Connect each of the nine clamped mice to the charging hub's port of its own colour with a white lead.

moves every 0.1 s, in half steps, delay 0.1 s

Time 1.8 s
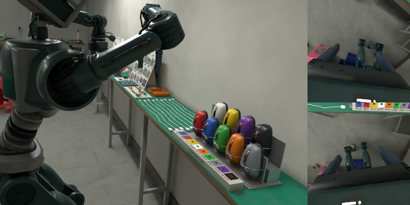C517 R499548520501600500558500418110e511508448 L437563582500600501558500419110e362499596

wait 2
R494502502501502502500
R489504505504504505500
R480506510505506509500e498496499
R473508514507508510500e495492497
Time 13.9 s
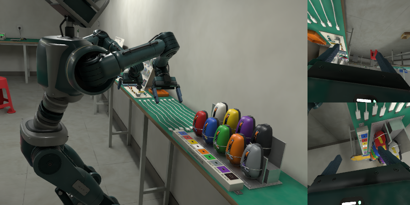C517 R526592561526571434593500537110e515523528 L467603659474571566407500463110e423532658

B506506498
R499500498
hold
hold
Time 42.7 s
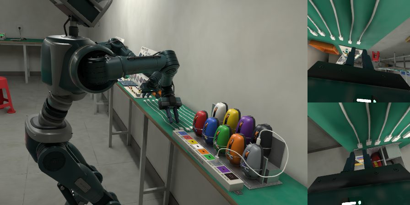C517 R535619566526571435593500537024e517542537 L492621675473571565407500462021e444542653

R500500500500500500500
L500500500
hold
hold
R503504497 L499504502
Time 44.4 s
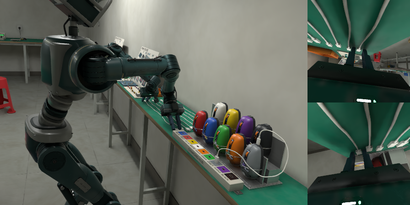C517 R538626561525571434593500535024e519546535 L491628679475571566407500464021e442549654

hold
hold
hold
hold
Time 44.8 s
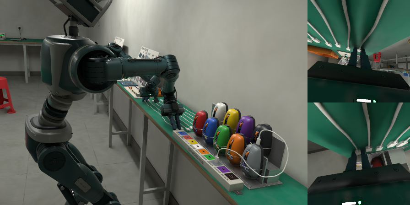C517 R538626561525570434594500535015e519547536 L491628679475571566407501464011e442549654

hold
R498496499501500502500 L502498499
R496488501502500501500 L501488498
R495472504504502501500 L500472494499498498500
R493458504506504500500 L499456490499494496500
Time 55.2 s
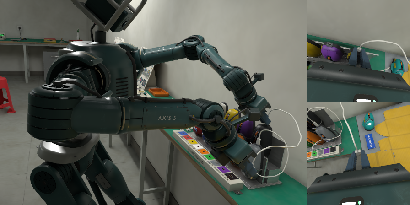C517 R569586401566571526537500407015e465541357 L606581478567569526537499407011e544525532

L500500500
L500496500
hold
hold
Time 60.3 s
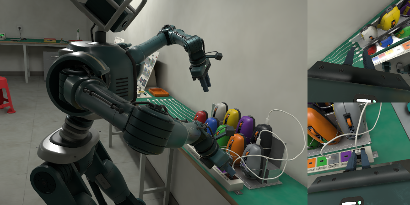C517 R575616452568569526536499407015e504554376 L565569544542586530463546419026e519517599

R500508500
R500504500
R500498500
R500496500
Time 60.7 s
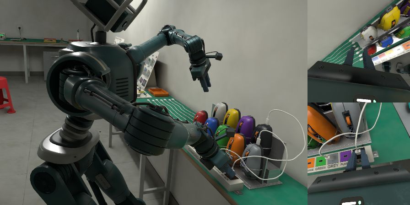C517 R575617452567570526536500407015e504554376 L565569544542586530463546419026e519518599

R500494500
hold
hold
R500500500500500500500
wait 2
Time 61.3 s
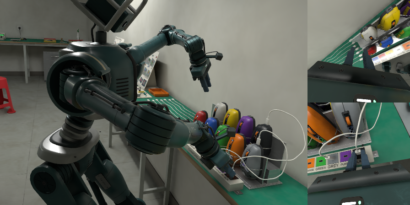C517 R575617452566571526536500407015e504553377 L565569544542586530463546419026e519517599

hold
R500500500500500500513
hold
hold
hold
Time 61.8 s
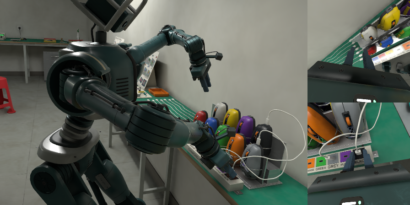C517 R575617452566571526536500407028e504553377 L565569544542586530463546419026e519517599

R496498499
R491490498 L500500500502502501500
R486480494499500498500 L499500502503506503500
R476472490 L499500502506508507500
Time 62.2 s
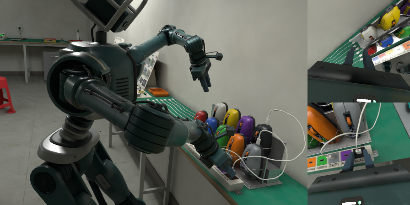C517 R574616452566571526536500407028e504553376 L565569544542586530462547420026e519517599

R467466487499498502500 L498500501509510508500
R462462484494496508500 L499500498512514511500
R459462481489494512500 L500500500512516511500
R459466483482490518500 L499500502512516511500
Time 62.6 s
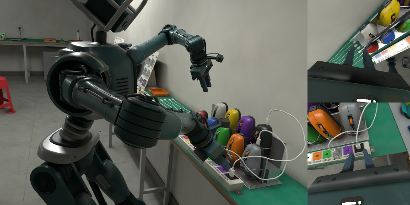C517 R567608449564573525538498408028e499548372 L565569544539586532452549427026e520517598

R459470483479486521500e495440504 L497500503512516513500
R463474482476486524500 L499500502512516513500
R461474480474486526500 L500500500512516513500
R461474482474486526500 L500500500512516513500
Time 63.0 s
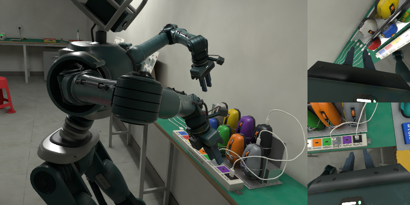C517 R559602445550585517547490412028e497537372 L564569544535587535440550437026e521516596

R461474482474484526500 L499500502512516513500
R463472482474484526500 L499500502514516511500
R463472482474486526500 L499500502512514511500
R468474484478488523500 L498500501511514509500
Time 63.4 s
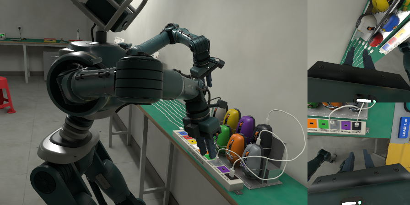C517 R551597441533594506558485420028e498528374 L564569545532586539429549449026e523515594

R475480487482490518500 L500500500509512508500
R483486491487492512500 L500500500506508507500
R489492493492496509500 L500500500503504503500
R495496497
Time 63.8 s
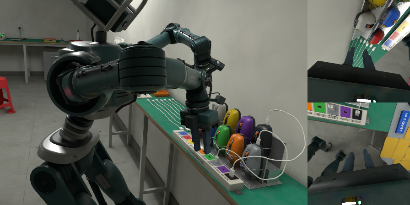C517 R546593439522598496565483426028e499524377 L564569545529586542423547457026e524515593

hold
hold
hold
B499502503
B498506511
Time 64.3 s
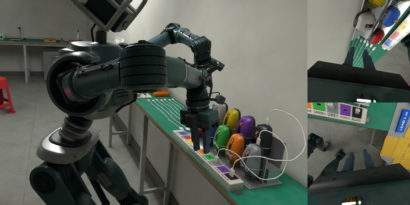C517 R546593439520598495566483426028e499523377 L564569545530586542423547458026e524515593

B495511520
B493517530
B490522538
B488526546
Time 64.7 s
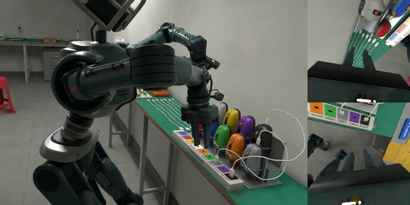C517 R547593450521598497570483431028e504523384 L559569557527586544426547453026e518515601

B487529552
B485532558
B484534563
L499500502 B483536565
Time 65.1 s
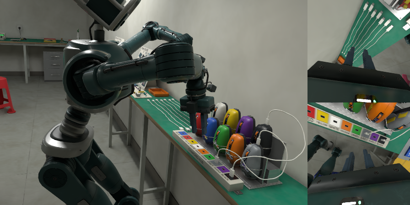C517 R549593479521598500580483443028e516523406 L543569587520586547434547442026e497515622

B482537567
B482538568
B482537568
B483536567
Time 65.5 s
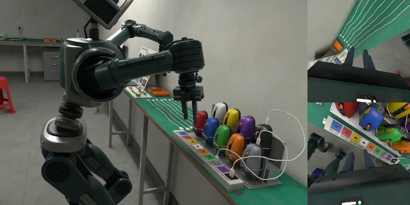C517 R544593515520598504590483459028e526523436 L518569620510586550446547430026e466515645

B483534563
B485533559
B486530553
B489525545
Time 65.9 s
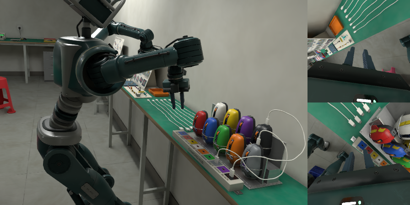C517 R534593547520598507595483476028e530523467 L489569645501586551460547422026e433515661

L501498498501500502500 B490521538
B493516530
B495511521
B498506511
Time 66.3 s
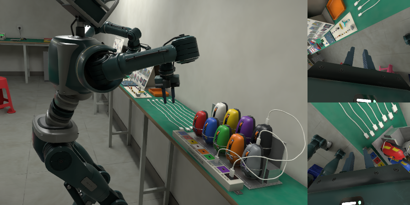C517 R526593563519598509597483485028e529523486 L472569656496586551467547418026e411515667

hold
hold
hold
hold
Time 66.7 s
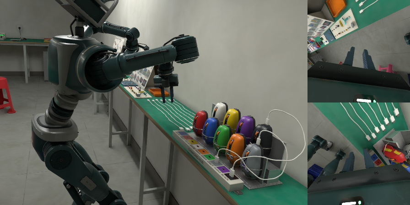C517 R524593566518598510598483487028e529523489 L469569658495586551469547417026e407515668

hold
R502504501496498501495 L505508503501502504495
R505508503492496500500 L512516507500506506500
R510512505484492501500 L520528513500512513500
R513516509477490501500 L529540519501518518500
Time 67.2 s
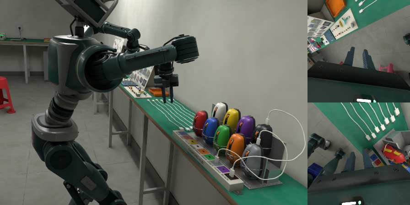C517 R525593566518598507598483489023e530523490 L470571659493586551466546418026e409515668

R516522512471488502500 L538550522502522522500
R520526513465486502500 L543558525502524527500
R520526513463484503500 L545560526502524527500
R520526513465484502500 L546562528502526529500e561520486
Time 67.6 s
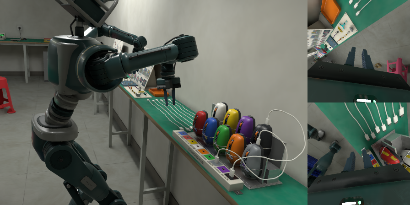C517 R528598568517598489599483500023e530524503 L477580663487584553448540424021e418518668

R520524513465484502500 L546560528504526526500e559520482
R523524514465484502500 L545560526504526526500e559528482
R523524514465484502500 L546560528502526527500e559532480
R523524514465484500500 L546560528502526527500e560532476
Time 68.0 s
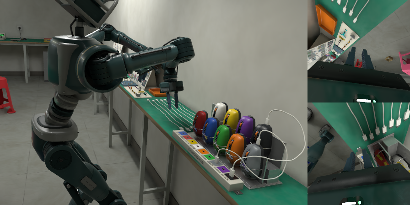C517 R533603571518592466598487516023e529527519 L486593669481580557428528436021e431524664

R522524512465484500500 L544560529502526527500
R522526512467484501500 L542560527502524527500
R519532507471486500500 L535560527502522522500
R516538499473488502500 L526560524502520520500
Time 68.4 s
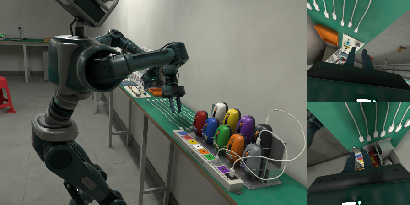C517 R537608573522582447595493529023e525534534 L495606674475575561414512450021e443531659

R512540492479490500500 L513554521502516514500e519550494
R511540488485494500500 L503546518501512510500e507546502
R507532489492496500500 L498534513502508506500
R504522493494498500500 L498522509501504504500
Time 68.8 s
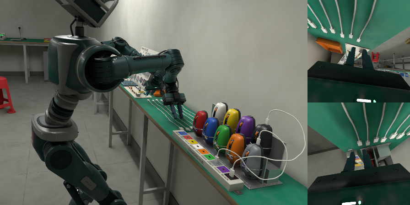C517 R540616572526572436593499536023e522542542 L498618679474571565408502461021e448541657

R501510498498498499500 L499510504
hold
R500500500
hold
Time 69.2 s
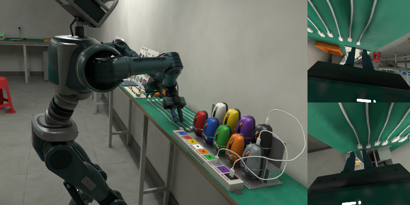C517 R541619571527570434593500538023e522544542 L498621680473571566407500462021e449543657

hold
hold
R503502495 L501504504
R506506492500502500500 L500508506500502500500
R509512487 L499516511
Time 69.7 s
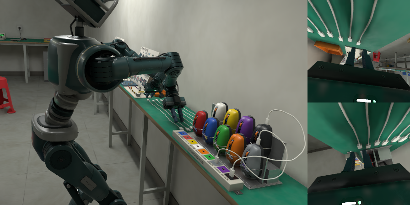C517 R541619571527571434593500538023e522544542 L498621681473571566407500462021e449544657

R511518482500504500500e504502493 L496520516498504501500
R511520482 L498520515e490522509
R509518489 L499518511e492524509
R504518493 L498520507e497520503
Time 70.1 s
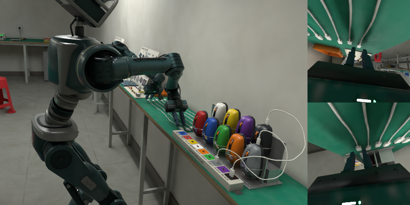C517 R543623568525571434593500536023e523545541 L497625683475571565407500464021e448546658

R501516496e501506496 L500516506e500512500
R499514498 L499512502
R500508500 L500506500
L500504500
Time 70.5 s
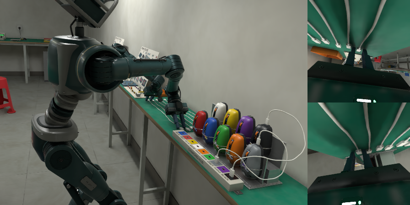C517 R544626567525571434593500536023e523547540 L497628684475571566407500464021e447549659

R499504498501500502500
R499504498501500502477 L500504500500500500479
hold
R499504498
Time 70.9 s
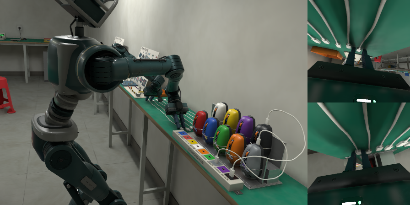C517 R544626567525571434593500536016e523547540 L497628684474571566407499464016e447550659

hold
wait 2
R498496501 L502496501
R496488501502502501500 L501488498499500498500
R495472504504502499500 L500472494501498496500
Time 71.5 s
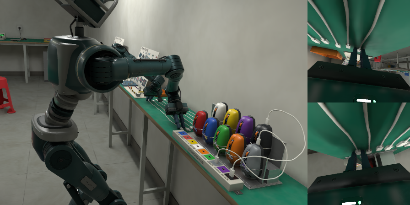C517 R544626567525571434593500536015e523547540 L497628684474571566407500464011e447550659

R493458504506502498500 L498456488500494494500
R490448503510504499500 L498446480500490492500
R489444497516508499500 L500440471498488488500
R487440491525512499500 L498436459499482482500
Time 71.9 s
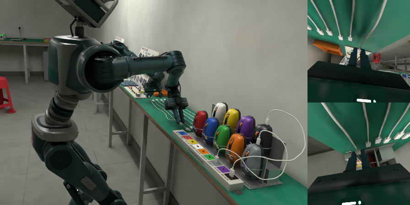C517 R542618567524574437594498534015e525541537 L497620682475572565408504461011e445545660

R485442486529514498500e517440430 L498436451498478478500
R485442484533514499500e515442423 L498436444497476476500
R484444482533514499500e511450417 L499436442496474474500
R482444482535516498500e507458412 L501436439498474471500
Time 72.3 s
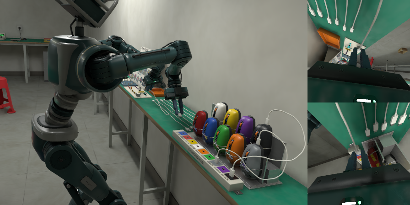C517 R539606565521585451596490524015e529529523 L497606672478576561416517448011e442538662

R484444480535516498500 L501436439498474471500
R484442482535516498500 L499436442498474471500e496460493
R484442482535516498500 L501436441496472474500e498448486
R487446483535514498500 L503440441496474474500e501450483
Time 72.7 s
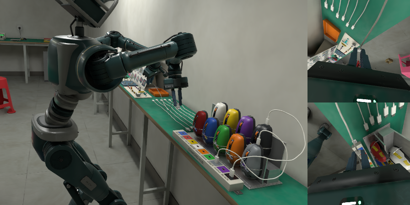C517 R536594561518595473598484510015e529521504 L497593660484581556433533434011e440531661

R491450484535514498500 L506446442498474471500e500448479
R494456485535516498500 L509452445498474471500e501452477
R496462487535516498500 L513456446498472471500e506464477
R501466489537516497500 L518462447496472472500e511476480
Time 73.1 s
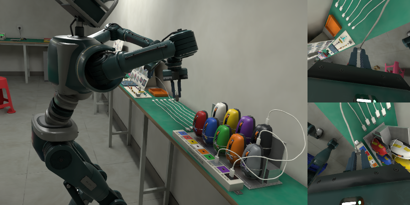C517 R533583558518598496598482496015e527519486 L499581648491585553454543422011e441520657

R503470489535514498500 L520466448498474473500
R503470489535514498500 L520466448498474471500
R503470489535514498500 L519466446498474471500
R503468489535516498500 L518466449498474471500
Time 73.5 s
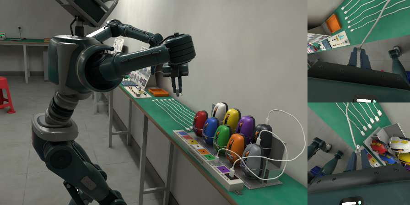C517 R534576555520596519597484481015e523522470 L503573637498586550480549415011e443515653

R503468489534516496500 L519466451498476471500
R503472491532514497500 L518468455496478474500
R502474493529510498500 L515472460498480478500
R500482494520508498500 L512482471500486485500
